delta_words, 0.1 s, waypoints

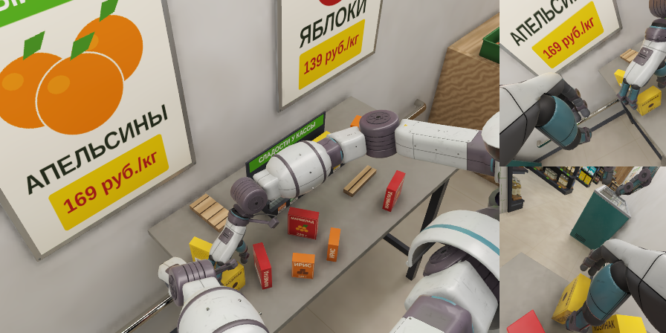R -124 1226 798, 0 100 -1, -72 -1 -69, 94, tips 22 1 154, 34 115 155, 9 115 155. L -218 1065 625, 0 100 0, 66 0 -75, 20, tips 21 -38 153, 34 -78 154, 9 -79 155. Base. Camera 1338, -4 70 71, 100 5 0

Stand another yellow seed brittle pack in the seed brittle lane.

R down 13 ccw 1 close 18t500510500i500490500m500489500 L left 1 close 1t500500500 B500500500
